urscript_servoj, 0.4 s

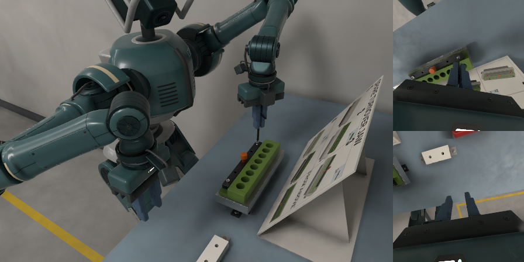R joints 98 87 -76 126 -76 108 -139, 311 -365 153, 0 0 -100, 1 -100 0, 30. L joints 125 18 -109 107 -59 76 42, 369 24 149, -1 2 -100, 61 80 1, 5. Torso joints 330. Base. Camera 629 -627 586, -49 68 -55, 83 55 -6
servoj([1.7143, 1.5147, -1.3207, 2.1983, -1.3260, 1.8854, -2.4267]) # right
rq_move(185) # right
servoj([2.1819, 0.3113, -1.8994, 1.8638, -1.0275, 1.3334, 0.7315]) # left
rq_move(244) # left
set_torso([0.330])
set_base([0.000, 0.000, 0.0000])

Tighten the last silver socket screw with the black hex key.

servoj([1.7134, 1.5148, -1.3216, 2.1987, -1.3272, 1.8836, -2.4270]) # right
servoj([2.3140, 0.2567, -2.0478, 1.8634, -0.8987, 1.2139, 1.5633]) # left
rq_move(255) # left
set_base([0.000, 0.000, 0.0004])
